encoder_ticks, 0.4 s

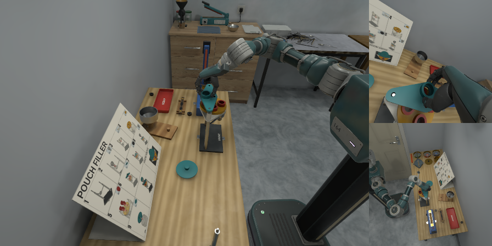R joints 95 67 -81 119 -119 93 -104, 521 -276 270, 2 0 -100, 88 -48 2, 36, tips 15 21 124, 24 73 126, 7 72 125, -11 42 56, -22 42 51. Torso joints 634. Base. Camera 639 461 734, -3 -76 -65, -100 3 0
3130,2811,1126,3396,691,3109,870,36,15,21,124,24,73,126,7,72,125,-11,42,56,-22,42,51,634,0,0,2048

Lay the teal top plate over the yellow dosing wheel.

3118,2815,1120,3402,679,3099,878,22,17,44,118,23,60,123,6,62,122,-11,43,56,-22,42,51,634,0,0,2048
